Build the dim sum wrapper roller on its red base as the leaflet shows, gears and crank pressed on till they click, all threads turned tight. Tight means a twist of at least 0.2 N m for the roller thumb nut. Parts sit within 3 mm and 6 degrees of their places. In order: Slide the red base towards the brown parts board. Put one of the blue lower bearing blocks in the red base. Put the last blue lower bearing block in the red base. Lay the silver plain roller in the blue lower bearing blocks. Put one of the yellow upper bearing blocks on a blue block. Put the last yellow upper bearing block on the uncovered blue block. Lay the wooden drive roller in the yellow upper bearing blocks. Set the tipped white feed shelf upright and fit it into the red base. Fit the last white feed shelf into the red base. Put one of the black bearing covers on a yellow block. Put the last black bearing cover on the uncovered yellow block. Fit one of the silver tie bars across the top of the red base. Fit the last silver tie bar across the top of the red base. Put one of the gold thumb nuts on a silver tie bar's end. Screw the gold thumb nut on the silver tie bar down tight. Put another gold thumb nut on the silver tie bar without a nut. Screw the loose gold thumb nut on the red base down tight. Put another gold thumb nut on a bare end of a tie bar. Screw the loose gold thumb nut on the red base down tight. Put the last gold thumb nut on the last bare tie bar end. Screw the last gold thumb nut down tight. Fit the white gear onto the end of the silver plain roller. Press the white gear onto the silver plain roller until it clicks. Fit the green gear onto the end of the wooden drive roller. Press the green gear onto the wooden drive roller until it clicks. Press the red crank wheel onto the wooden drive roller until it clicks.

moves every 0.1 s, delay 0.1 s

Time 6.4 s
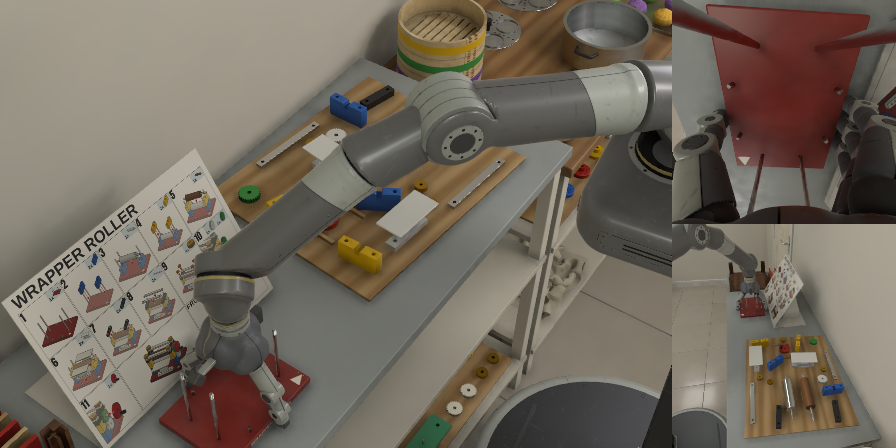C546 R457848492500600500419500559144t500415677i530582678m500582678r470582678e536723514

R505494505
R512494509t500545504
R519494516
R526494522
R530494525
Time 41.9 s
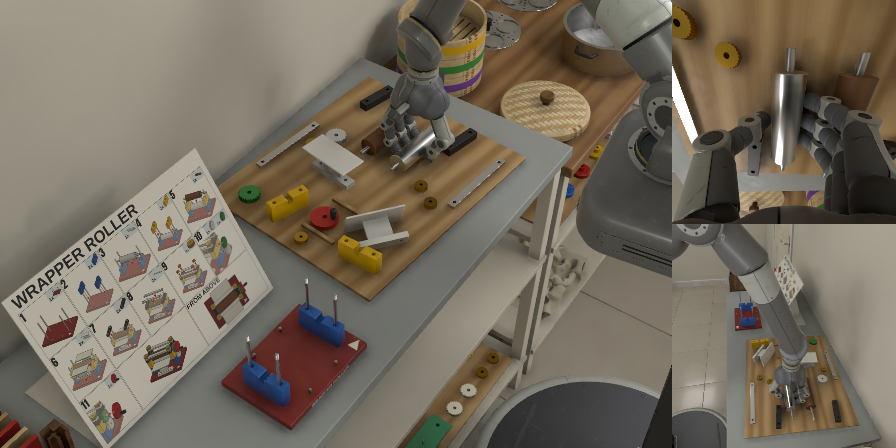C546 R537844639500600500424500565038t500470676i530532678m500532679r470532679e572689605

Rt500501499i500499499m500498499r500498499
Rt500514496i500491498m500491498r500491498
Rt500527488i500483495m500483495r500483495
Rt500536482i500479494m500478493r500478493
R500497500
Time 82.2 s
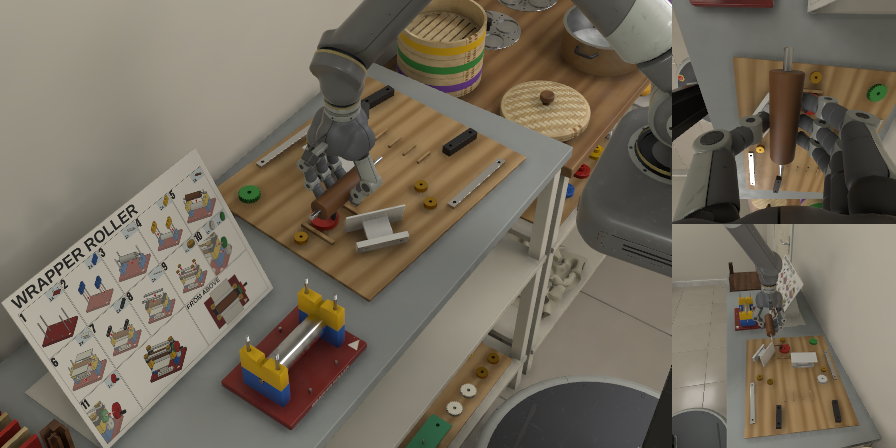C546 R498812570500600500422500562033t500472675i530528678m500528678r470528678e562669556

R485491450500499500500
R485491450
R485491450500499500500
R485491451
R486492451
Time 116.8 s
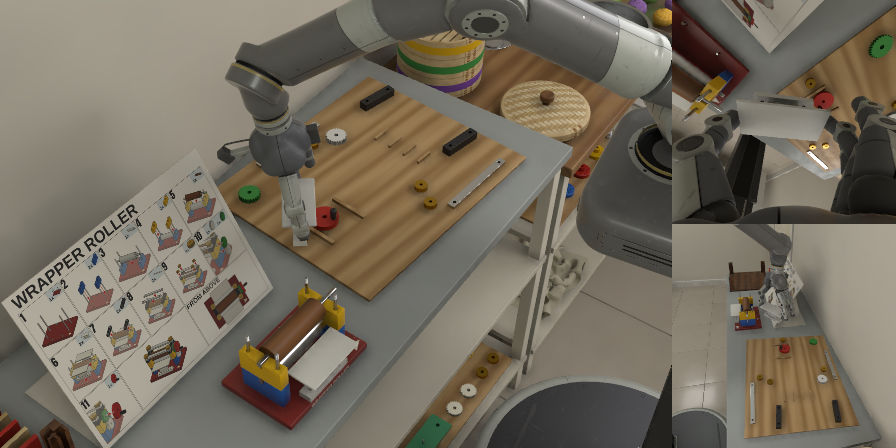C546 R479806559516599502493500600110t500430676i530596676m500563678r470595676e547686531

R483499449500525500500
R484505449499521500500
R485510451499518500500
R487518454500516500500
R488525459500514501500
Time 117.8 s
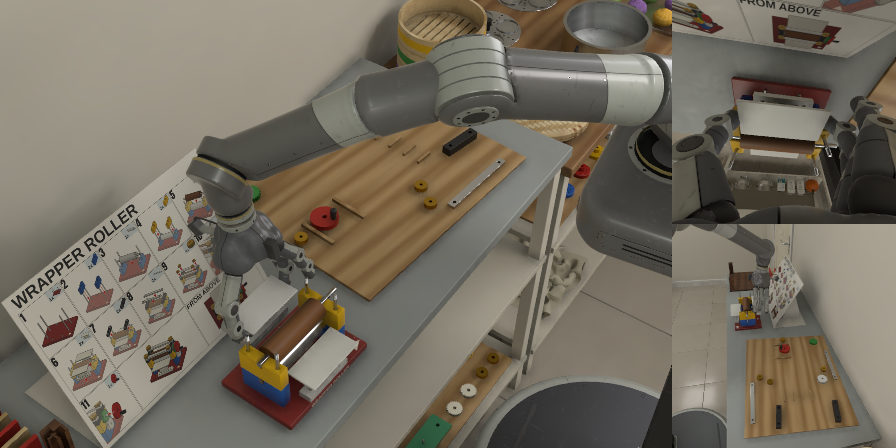C546 R466823518515599491552500585110t500430676i530595676m500563678r470595676e541707512

hold
hold
hold
R500500500
hold
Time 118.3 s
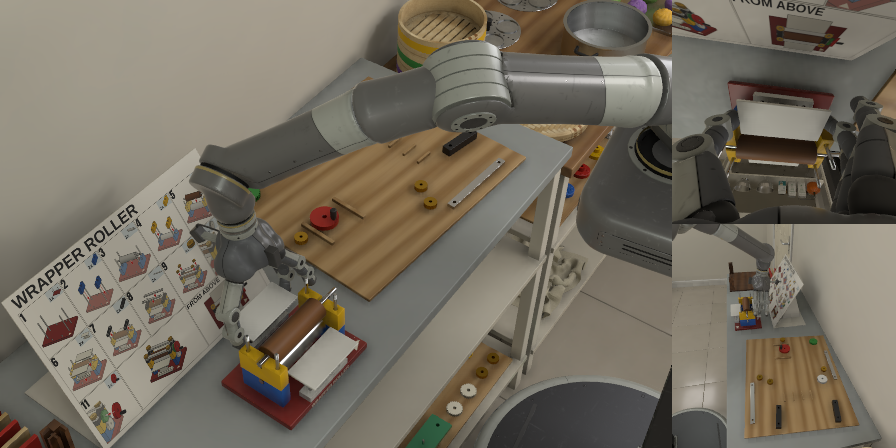C546 R466827518514599491553500585110t500430676i530595676m500563678r470595676e541708512

hold
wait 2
R501504499499500499500
R503508497
R502509498499500499500
R501506499
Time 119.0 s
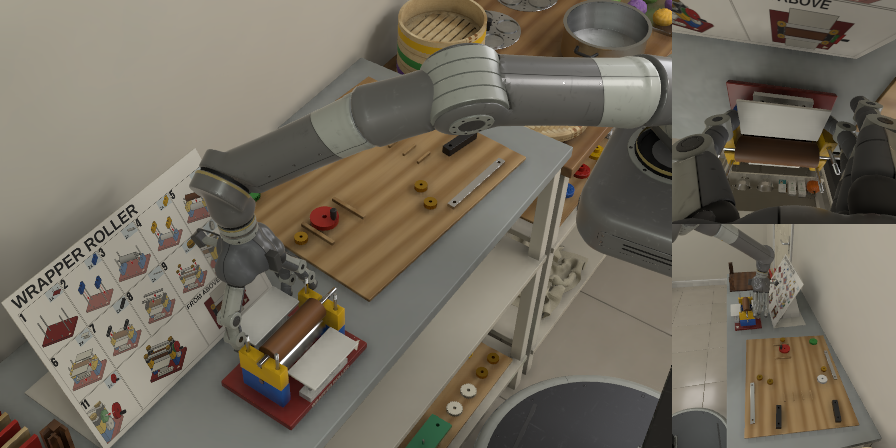C546 R467829517515598490553500585110t500430676i530595676m500563678r470595676e540709512

R500506500
R500506500
R500507500
R500507500
R500505500
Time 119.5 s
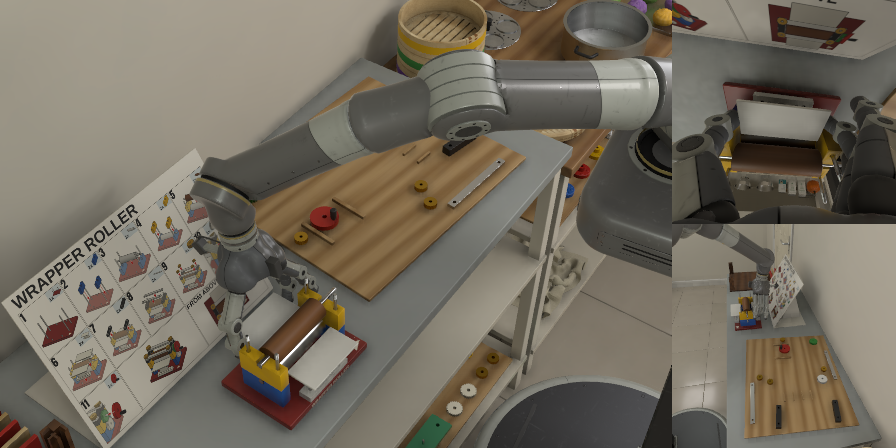C546 R467832517516598490553500585110t500430676i530595676m500563678r470597675e539712513

hold
R500501500
hold
Rt500509501m500488500
Rt500503500m500496500r500499500
Rt500499500m500501500r500500501
Rt500498500m500502500r500499500
Rt500496501m500503501r500499500
Rt500496501m500504500r500498500
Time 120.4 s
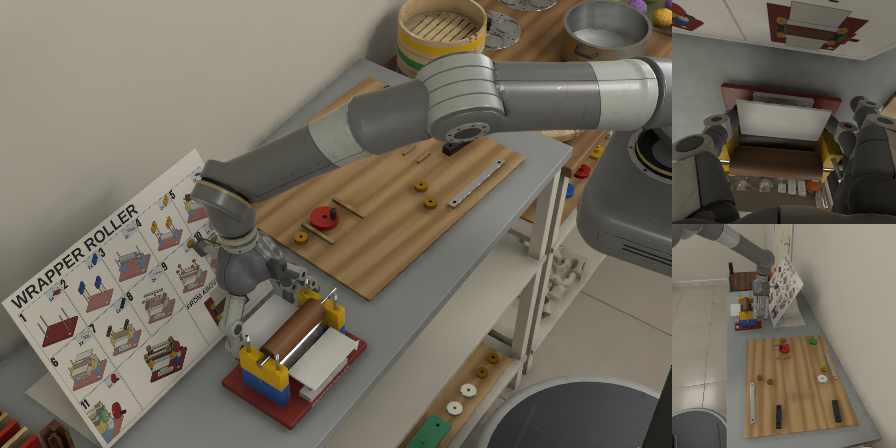C546 R467833517516598490553500585115t500428676i530595676m500566678r470599674e539713513

Rt500491501i500514492m500511500r500511494
Rt500492500i500517491r500515491
Rt500492500i500517490r500523485
Rt500495499i500515489r500517488
Ri500512490r500512491
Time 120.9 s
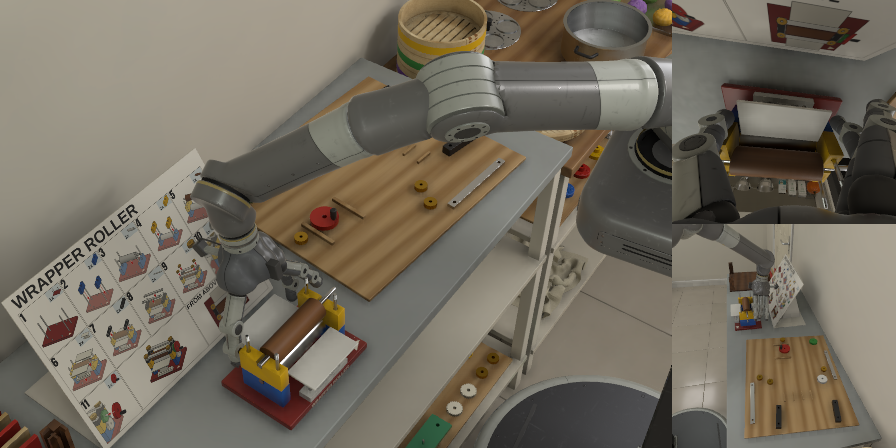C546 R467833517515598490553500585135t500418677i530613667m500576678r470616664e539713513

Ri500513489
hold
Ri500507494
Rr500501499
R500499500i500504496
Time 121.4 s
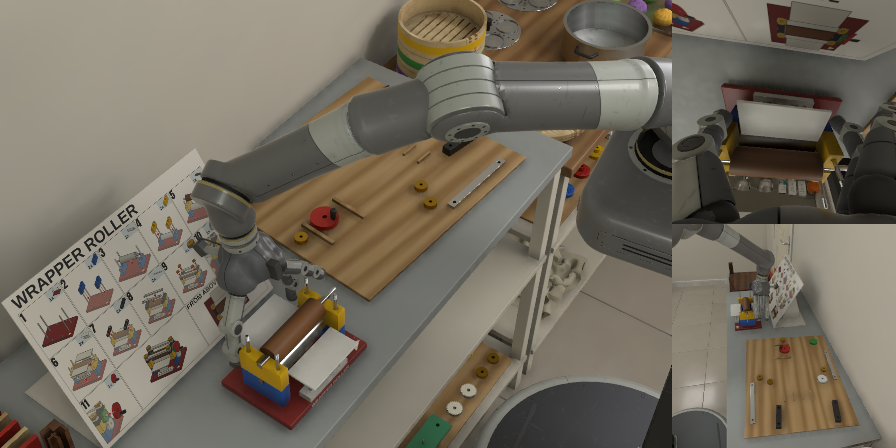C546 R467833517515598490553500585138t500416676i530622659m500577678r470624658e539713513

R500492500i500502498
R500484500
R500474500i500503497
R500468500t500501500i500503497
R501466500
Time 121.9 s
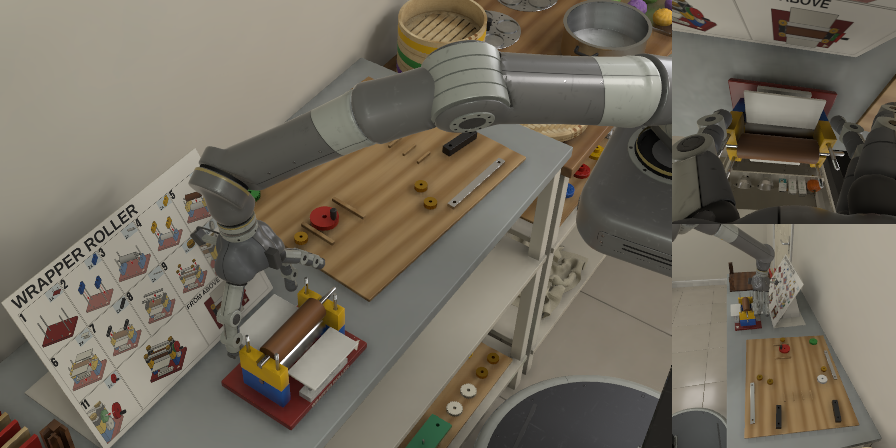C546 R467825517515598490553501585138t500416676i530623659m500577678r470624657e541709512

R501467500t500503500
R500473500t500504500
R500482500t500504500
R500492501
hold
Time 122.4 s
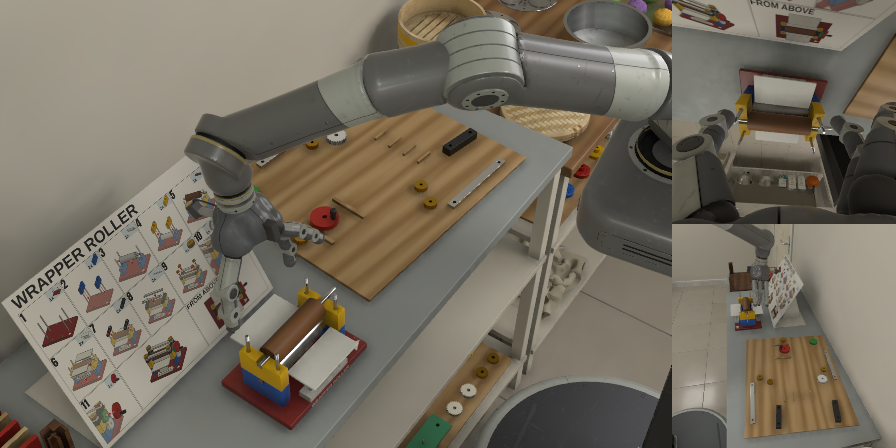C546 R467811517515598490553500585133t500420676i530622659m500577678r470624657e544699513

hold
R500500500
R501499500t500503500i500502498m500496500
R503493504t500510500m500488500
R507488510t500510500
R515492522501501501500t500509500m500488500
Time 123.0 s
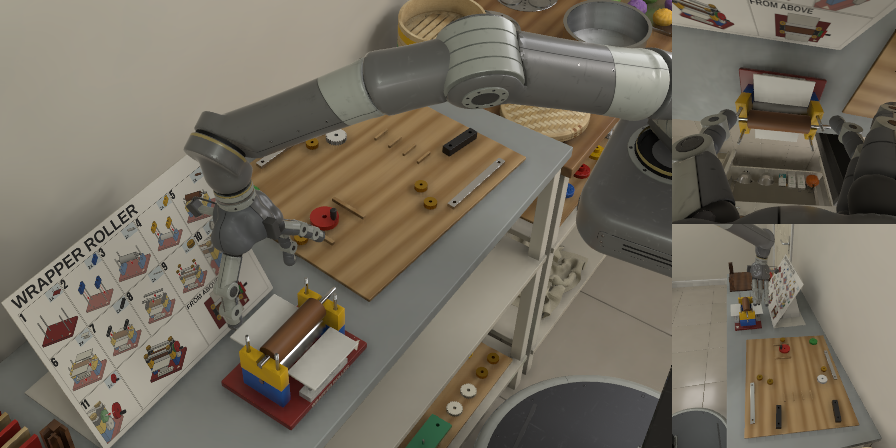C546 R468809518515598490553501585121t500426676i530622660m500570678r470624657e545696513

R523500532501502501500t500507500m500495500
R528504538501502501500t500505500m500495500
R529506541501502501500t500506500m500496500
R530507542501502501500t500497500m500497500
R531507542501503501500t500501500i500502499m500491500r500497503
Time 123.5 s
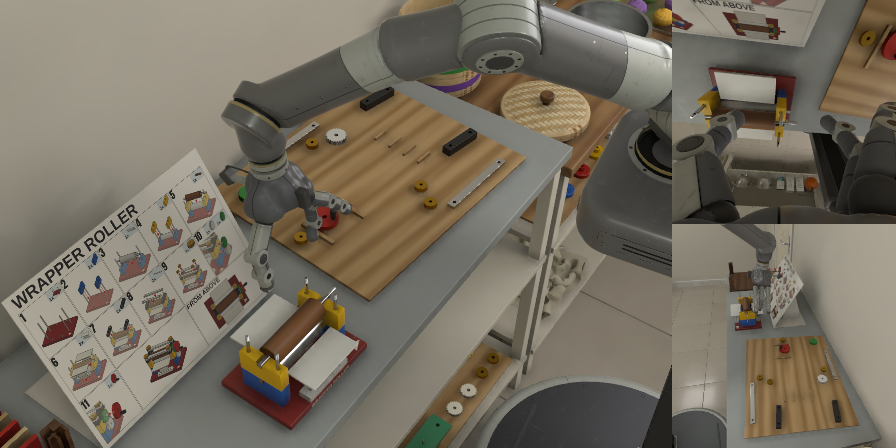C546 R479810535513599491555501583104t500434676i530621660m500561678r470624657e550687517

R530507542501503501500t500503500i500503497m500499500r500501500
R530507542502503501500t500506500i500503497
R530507542502502501500r500501499
R530507543501502501500
R531507543501503501500
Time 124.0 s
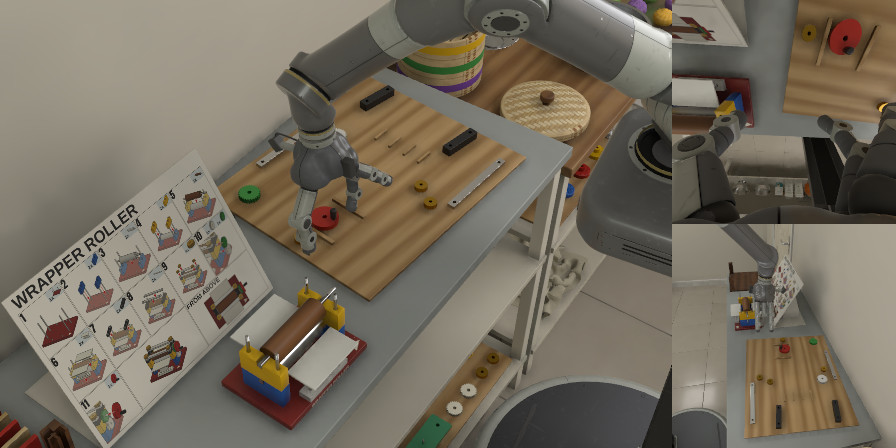C546 R496814558510599492559501581098t500437676i530624657m500558678r470625657e553679526

R530507542502503501500e502495516
R530507541502502501500
R530508541501502501500
R530507543501503501500
R530507543502503501500
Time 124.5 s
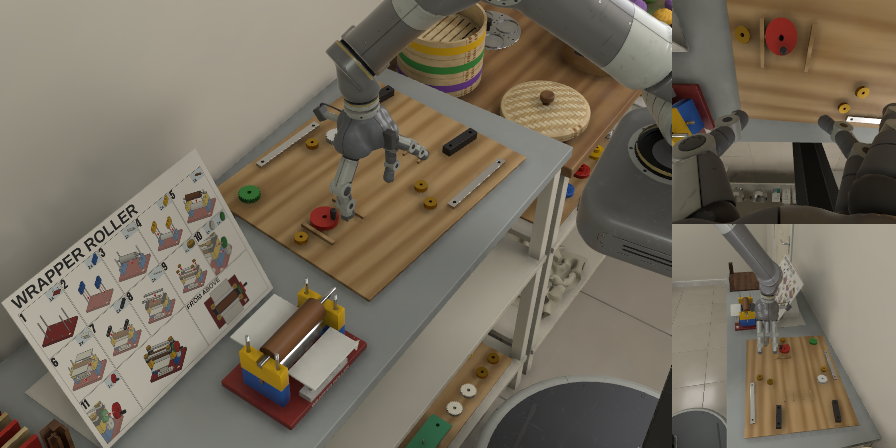C546 R513818581507600494563501578097t500438676i530624657m500558678r470624657e554676538

R530507541502503501500
R530507541501503501500
R530507542501502501500
R531508542502502501500
R530507542502503501500
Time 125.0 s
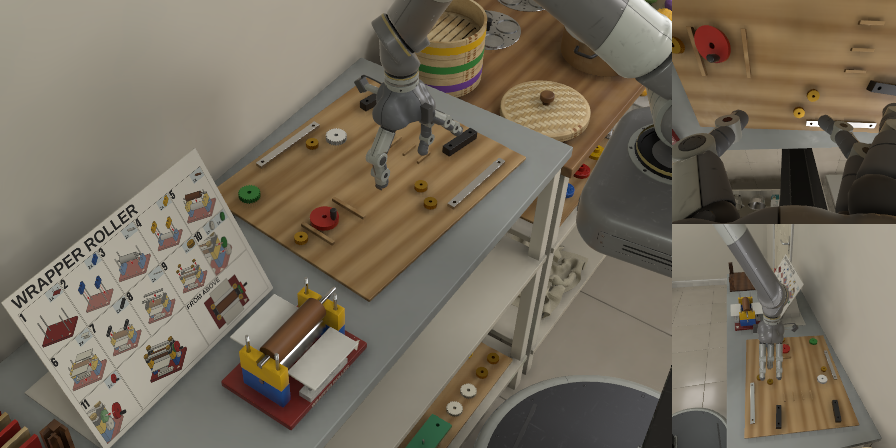C546 R529822604504600495567501575097t500438676i530624657m500558678r470624657e555675554

R530507542502503501500
R530507542502502501500
R530507542502503501500
R530507542501503501500
R530508541501502501500
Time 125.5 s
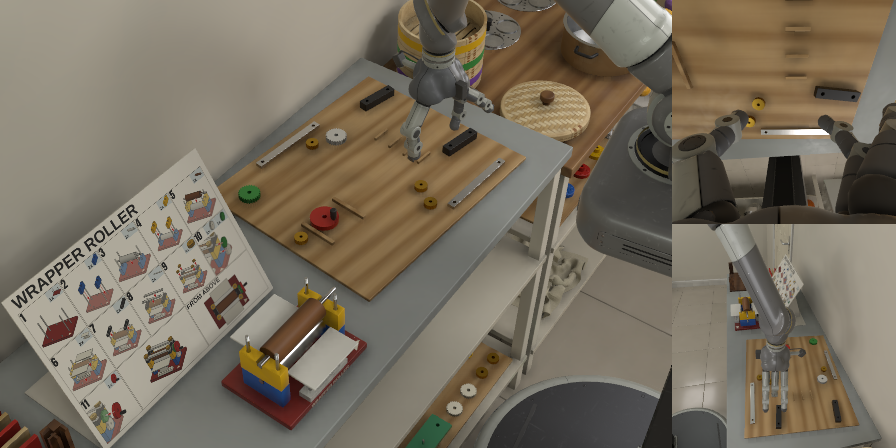C546 R545826628502600498570500571097t500438676i530624657m500558678r470624657e559677572

R527509538502502501500
R523510532502502501500
R514513519
R506515508501501501500
R502510502
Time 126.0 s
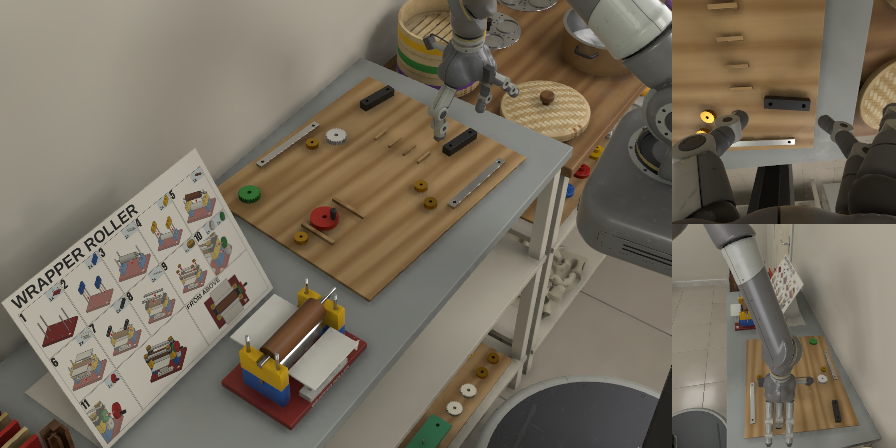C546 R559832646500600499573500569097t500438676i530624657m500559678r470624657e563683588

R501503501
hold
hold
hold
R500507499
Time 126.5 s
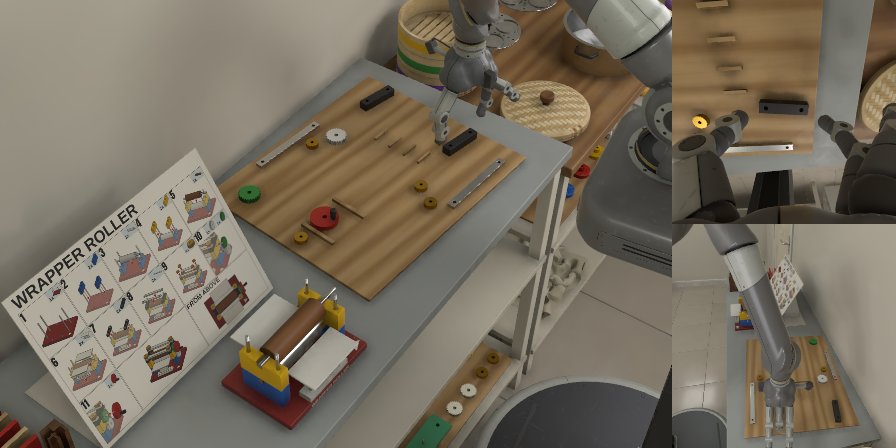C546 R559834647500600500573500568097t500438676i530624657m500559678r470624657e563684590

R501514499
R502518500
R502519501500501500500
R501518500
R500514500
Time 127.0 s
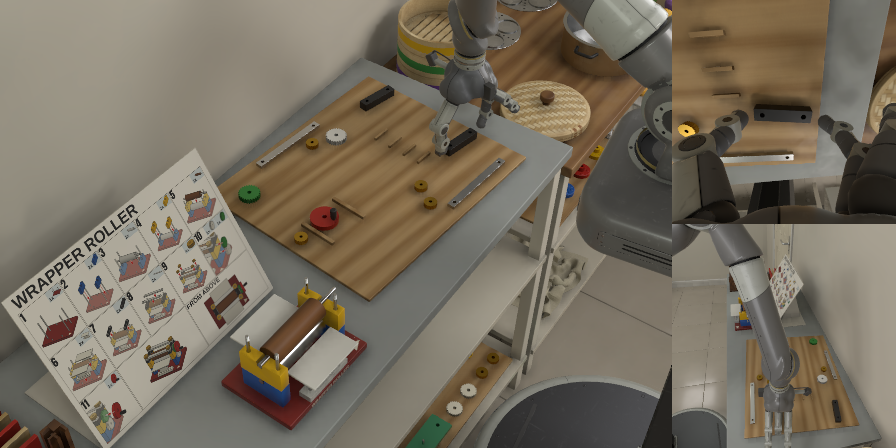C546 R560843646500600500574500568097t500438676i530624657m500559678r470624657e562689594

R500507500
R500502500
hold
hold
Rt500504500m500495500
hold
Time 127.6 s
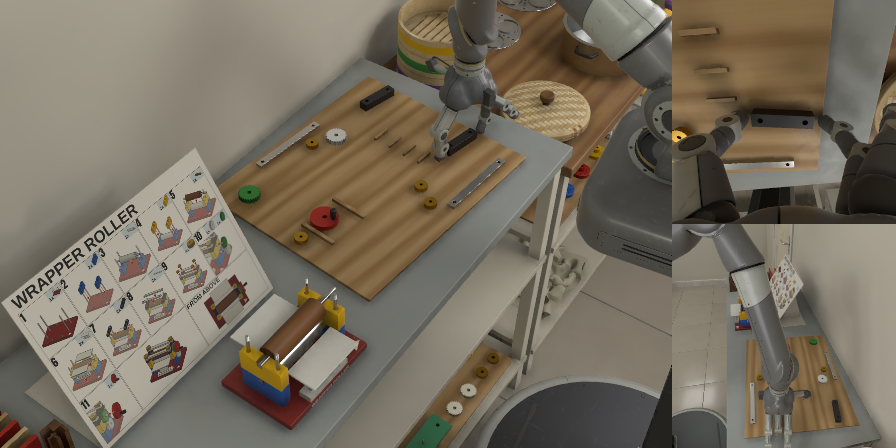C546 R560846646499600500574501568095t500439676i530624657m500557678r470624657e562692596

hold
Rt500504500m500499500
hold
Rt500499500
Rt500506500i500497502m500488500r500497502
Rt500514500i500493506m500476498r500493506
Rt500520498i500493506m500467495r500493506
Ri500492506r500492506
R498496498t500520497i500492506m500466493r500492506
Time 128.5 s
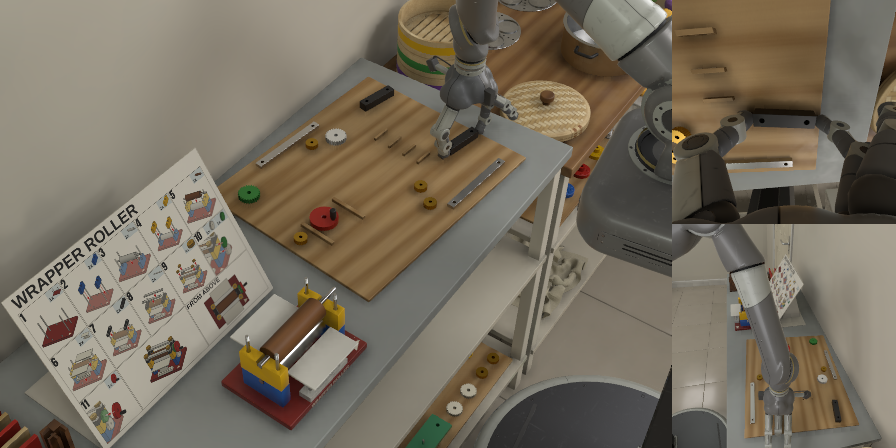C546 R560845647499600500574501568079t500448676i530618662m500550678r470618662e562691596

R499486499t500521497i500492506r500492506
R497475495500498499500i500492505r500492505
R493468487500495499500i500492505r500492505
R485471476500492500500i500492505r500492505
R478481463500488500500i500492505r500492505
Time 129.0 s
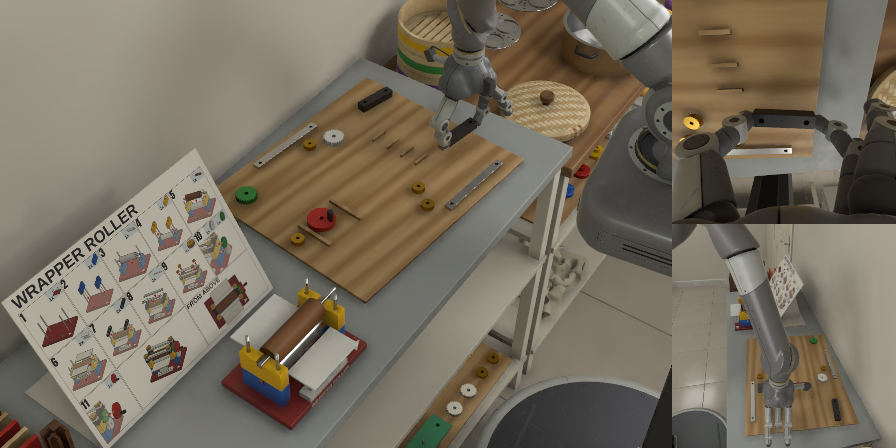C546 R558836644500600500571500570078t500448676i530607670m500549678r470608669e563684590

R475488456500486500500i500492504r500492504
R473490455500485500500i500494503r500493503
R473490455500485499500
R473490455500485499500i500496502r500496502
R473490454499485500500
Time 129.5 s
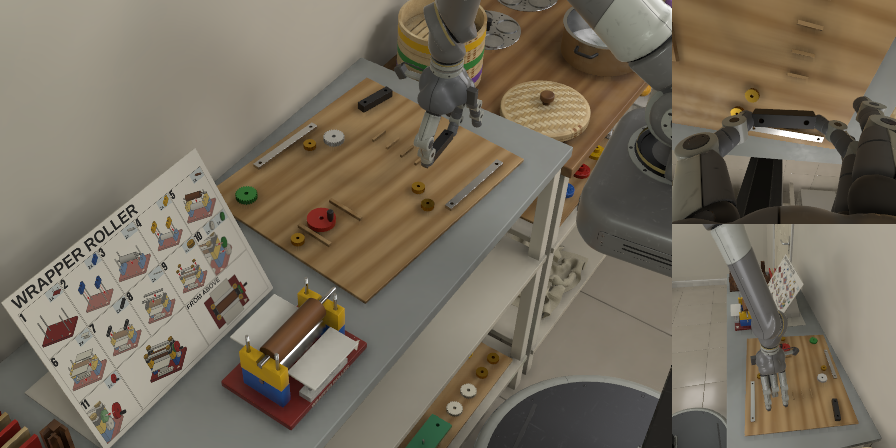C546 R545828621500600501551499586078t500448676i530598675m500549678r470597675e561674572

R473490454499485500500
R474490455499485500500
R474491455500485500500
R473491455500485500500
R473490455499485500500
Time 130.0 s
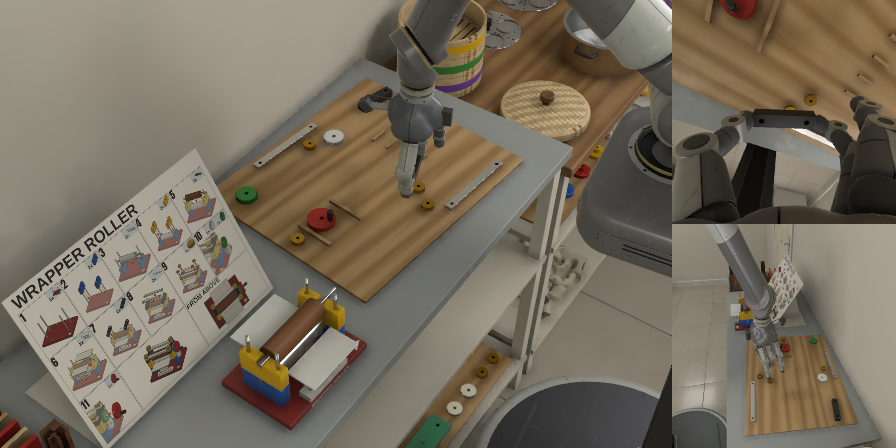C546 R530823596500600501524499597077t500449676i530595676m500549678r470594676e561669555

R473490455499485500500
R473490455500485500500
R473490454500485500500
R473490455500485500500
R474490455499485500500
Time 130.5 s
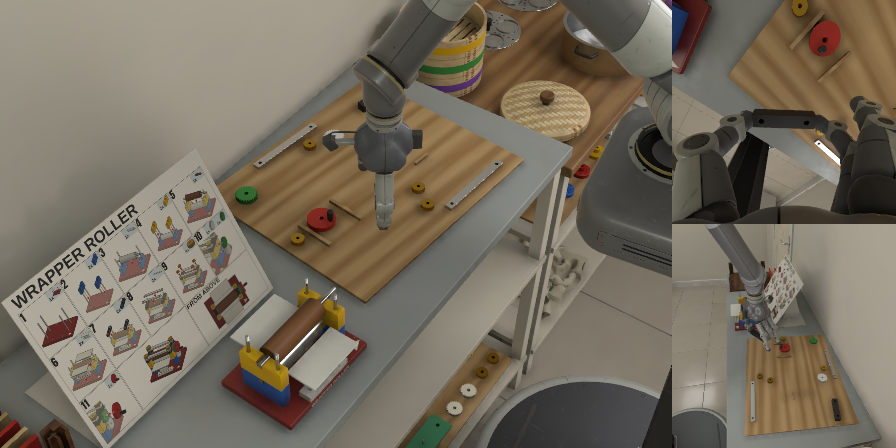C546 R515817571500600501495499600078t500448676i530595677m500549678r470594676e562667539

R474490455499485500500
R473490455500485500500
R473490455500485500500e500505477
R473490455499485500500
R474490455499485500500
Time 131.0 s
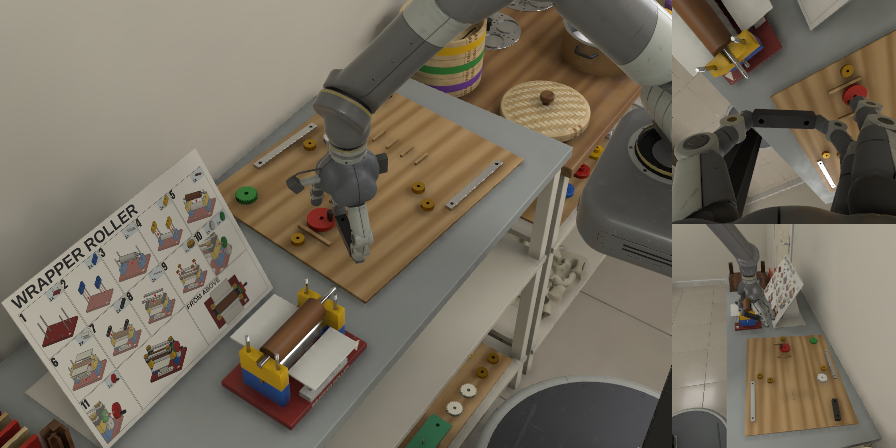C546 R501812546500600501467500594078t500448676i530595677m500549678r470594676e563668526

R474490455500485501500
R473490455500485501500
R473490454500485500500
R473491456500485500500
R473490456499485500500
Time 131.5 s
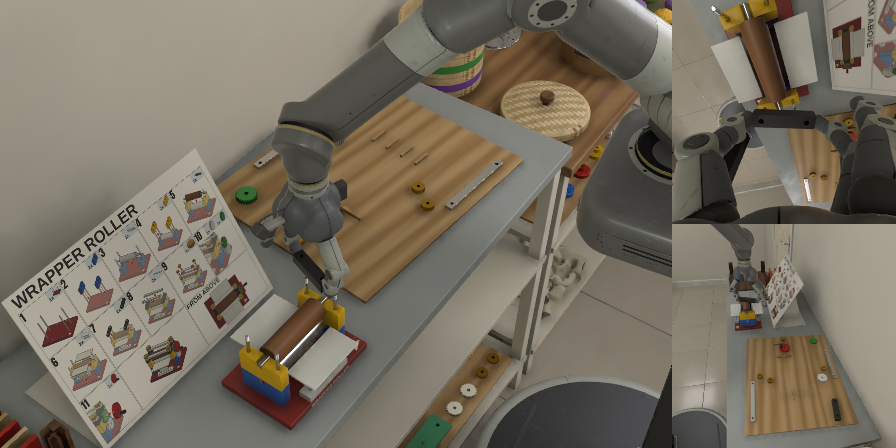C546 R486806521500600501441500581078t500448676i530595677m500549678r470594676e561673517

R474490455499485500500
R476495458500487501500
R478504462500488501500
R484512473499491500500
R492517488499496500500
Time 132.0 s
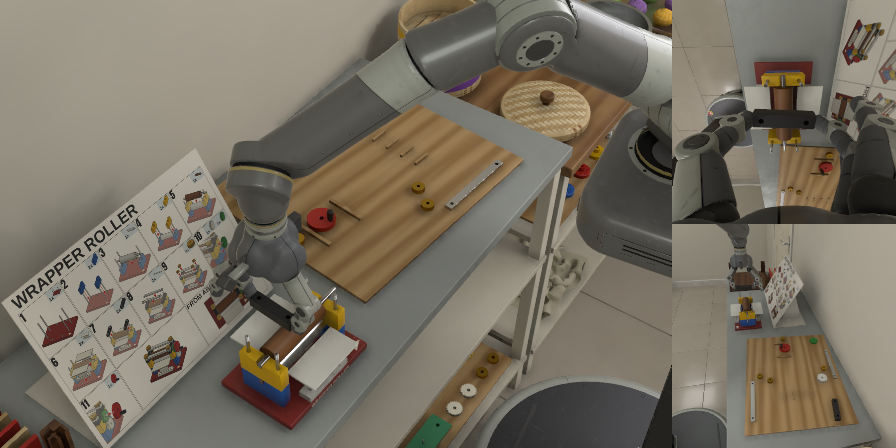C546 R472803498500600501422500563078t500448676i530595677m500549678r470594676e556683510

R498514498
R500507500
hold
hold
hold
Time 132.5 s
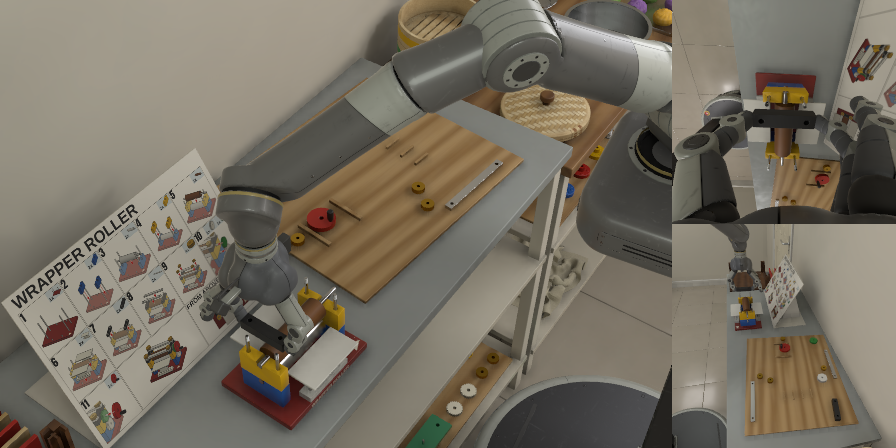C546 R470809494500600500420500560078t500448676i530595677m500549678r470594676e553688509

hold
hold
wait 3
R497503497500500501500
R494506495499500502500
R496508496
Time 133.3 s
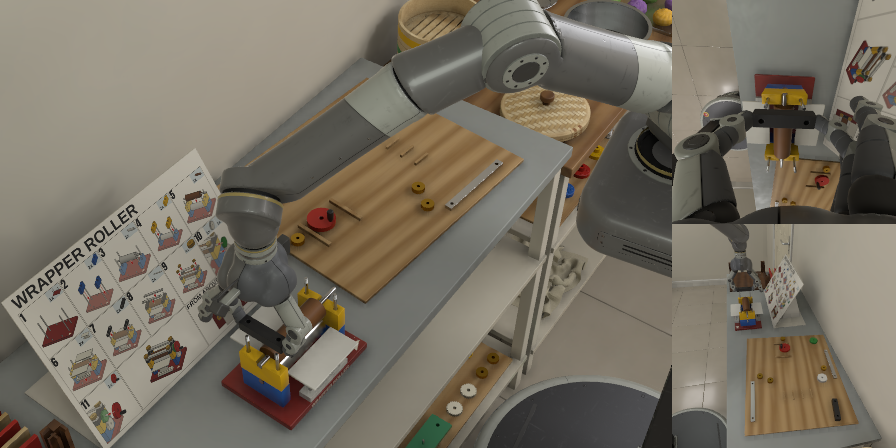C546 R469810493499600500420499560078t500448676i530595677m500549678r470594676e552688508

R499508499
R500507500
R500506500
R500504500
hold
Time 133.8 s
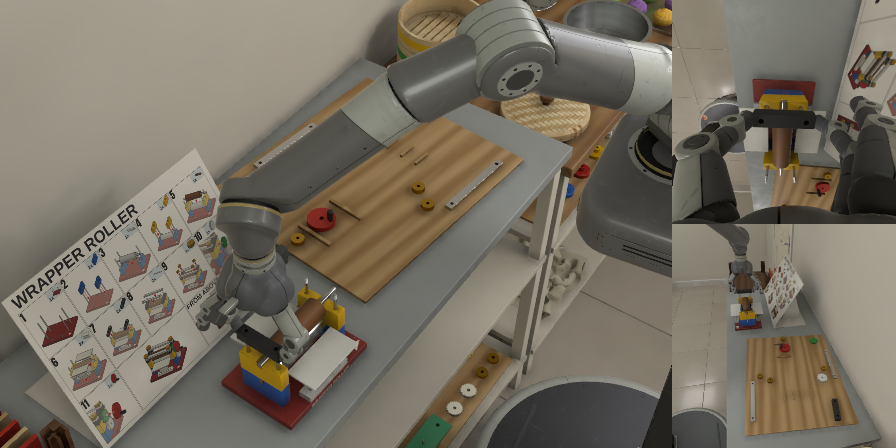C546 R468814492499600499420499560078t500448676i530595677m500549678r470594676e551691508

R501500501
hold
R500501500
R500505500
R500511500
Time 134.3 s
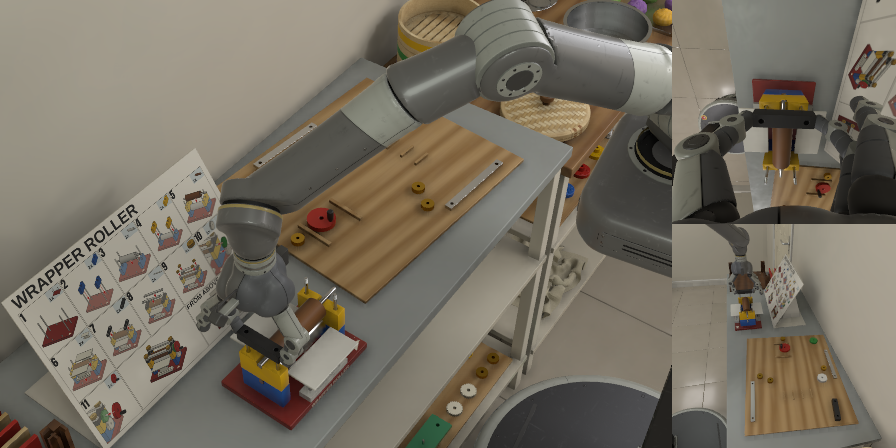C546 R468815493498600499420499560078t500448676i530595677m500549678r470594676e551691508

R500513501
R500513501
R501511501
R501509501
hold
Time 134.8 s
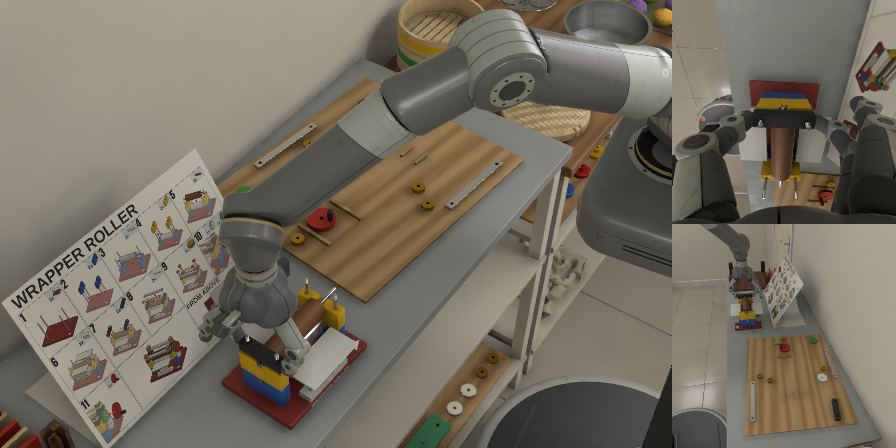C546 R469821493499600499420499560078t500448676i530595677m500549678r470594676e549694508

hold
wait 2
Rt500516498m500475496
R500500500500499500500t500505500m500492500
Rt500499500m500501500
R501498501500500500500t500498500m500502500
